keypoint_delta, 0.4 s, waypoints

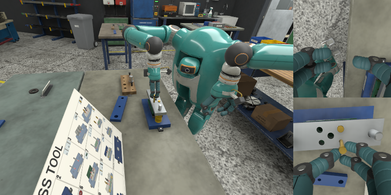R 47 411 618, 4 100 -6, 19 -7 -98, 0, tips 0 -10 145, 12 12 147, -12 2 144. L 277 377 441, 0 100 1, -98 0 -18, 30, tips 0 24 130, 12 -23 131, -12 -23 131. Base. Camera 553, 2 57 82, 100 -3 0

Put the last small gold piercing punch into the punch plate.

R500511500501500495499500504t500506498i500488495m500500499 Lt500500500i500500500m500499500 B500500500
